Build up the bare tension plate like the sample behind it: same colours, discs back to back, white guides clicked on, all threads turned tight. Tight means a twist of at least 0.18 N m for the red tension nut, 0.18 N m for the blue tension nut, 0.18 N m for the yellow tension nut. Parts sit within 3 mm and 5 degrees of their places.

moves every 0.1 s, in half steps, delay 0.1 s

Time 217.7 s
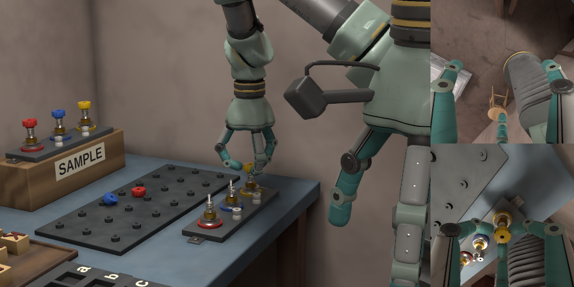C516 R519601556501600499598499481033t500476632i521512633m479513633e510492509 L540551363500600500442500581142t500582647i571459647m429459647e597508325

R502496499501366502500
R502498499501402502500
hold
hold
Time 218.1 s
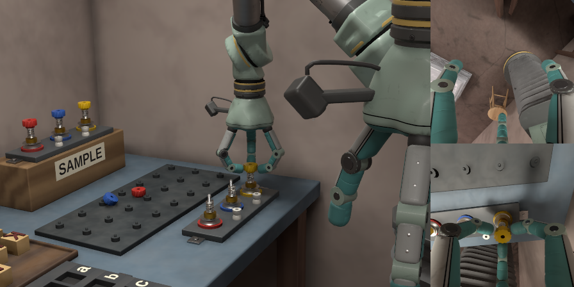C516 R519601556500600500589500546033t500476632i521512633m479513633e520485516 L540551363500600500442500581142t500582647i571459647m429459647e597508325

hold
R502496499500498500500
hold
R503496501
Rt500504501i496498500m504497500
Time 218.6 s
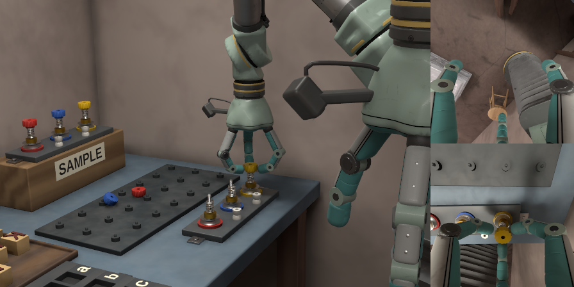C516 R518601556500600500586500551033t500476632i521512633m479513633e521484517 L540551363500600500442500581142t500582647i571459647m429459647e597508325

R503498501500504500500t500505501i496497500
R503498501500514500500i496497500m504497500
R504498498500550500500t500504500i495497500m505497500
R504498498500590500500t500502498i496498497m504498497
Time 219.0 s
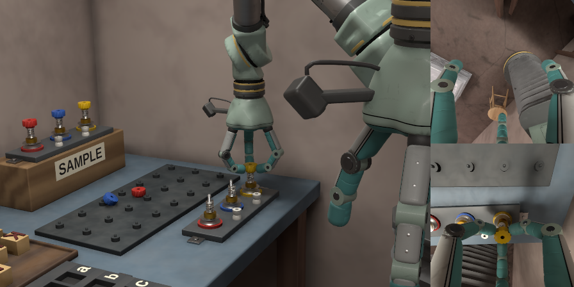C516 R518601557500600500590500544024t500480633i518510633m483510633e520485516 L540551363500600500442500581142t500582647i571459647m429459647e597508325

R504498498500620500500t500508494i488494491m512493491
R502498499500634500500t500513490i480490484m518489484
R502496499500638500500i481491486m516490487
R502494499500640500500t500512492m516490488
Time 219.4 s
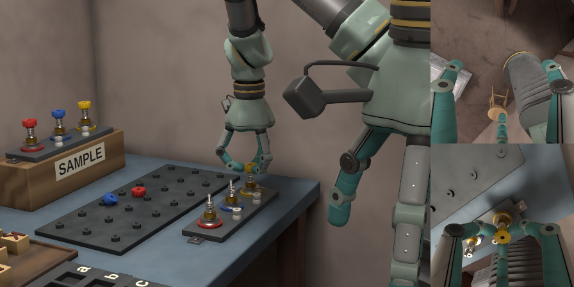C516 R518601556501600499599499487021t500482631i517509632m485509631e513489512 L540551363500600500442500581142t500582647i571459647m429459647e597508325

R502494499501640502500
R504494500501640502500t500513492i480490485m518488486
R504494500500640500500t500514491i479490484m518488485
R504494500500640500500
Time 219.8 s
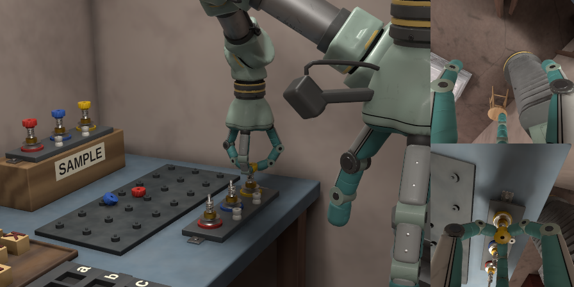C516 R518601556500600499554500416021t500481632i517508631m485509631e502501503 L540551363500600500442500581142t500582647i571459647m429459647e597508325

R504496498500640500500
R504494498500640500500
R504494498500640500500
R504494498500640500500
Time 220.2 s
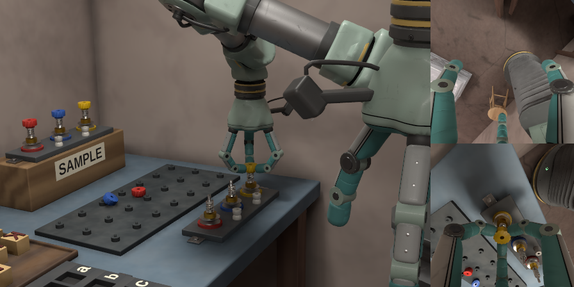C516 R518601557499600500480500402021t500481632i516509631m484509631e495512499 L540551363500600500442500581142t500582647i571459647m429459647e597508325

R504496498500640500500e472566477
R504496498500642500500
R504494498500642500500
R504494498500634500500
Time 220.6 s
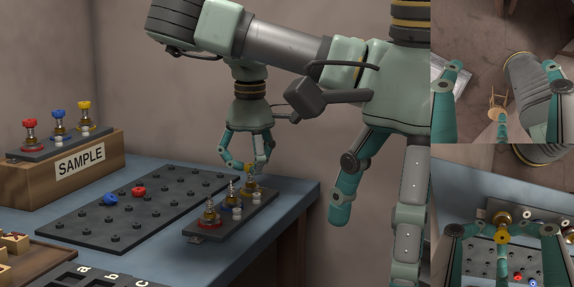C516 R518601557500600501417500444021t500481632i516509631m484508631e491523496 L540551363500600500442500581142t500582647i571459647m429459647e597508325

R504494498500598500500
hold
hold
hold
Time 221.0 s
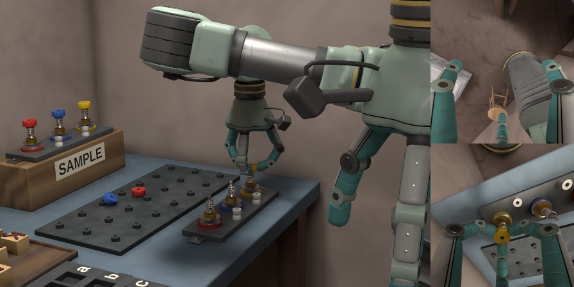C516 R518601557500600501402500482021t500482632i516509631m484509631e489528495 L540551363500600500442500581142t500582647i571459647m429459647e597508325

hold
hold
R504494498500546500500
R504494498500592500500
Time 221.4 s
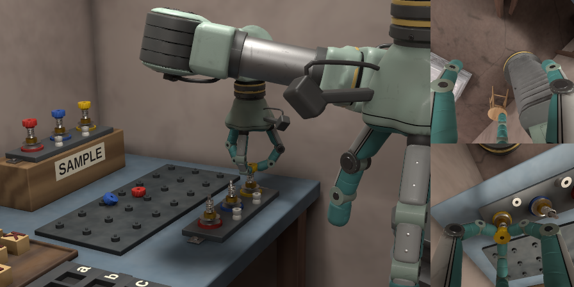C516 R518601557500600501401500489021t500481632i516508631m484509631e489530495 L540551363500600500442500581142t500582647i571459647m429459647e597508325

R504496498500628500500e490560494
R504496498500642500500
R504494498500648500500
R503494496500642500500
